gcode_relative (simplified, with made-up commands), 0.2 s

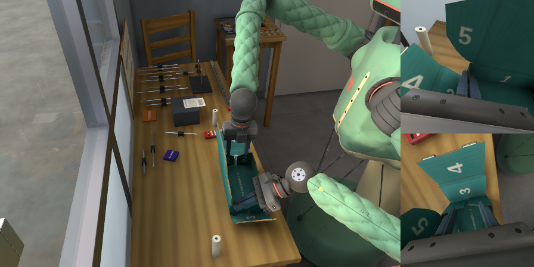R 574 329 855, 3 1 -100, -97 -26 -3, 52. L 553 543 829, 82 20 -53, 24 -97 0, 2. Camera 549 1139 1601, 15 -76 -64, -98 -17 -2

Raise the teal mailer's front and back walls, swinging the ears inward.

T1 G91 G1 X0.1 Y0.0 Z0.0 A0.0 B0.0 C0.0 S50.3
T2 G91 G1 X0.1 Y0.0 Z0.0 A0.0 B0.0 C0.0 S0.0
